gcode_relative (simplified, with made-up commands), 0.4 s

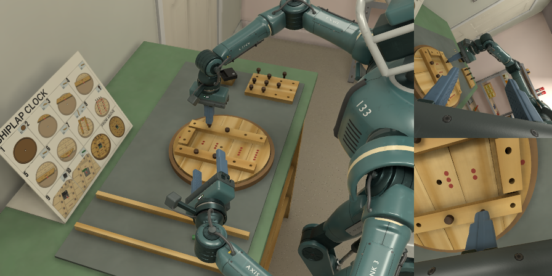R 526 -189 78, 0 0 -100, 100 -9 0, 0. L 434 182 269, 26 -97 0, -62 -16 77, 73. Base. Camera 244 915 1054, 19 -71 -68, -97 -24 -1

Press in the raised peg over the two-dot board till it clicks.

T1 G91 G1 X0.1 Y-0.7 Z-18.6
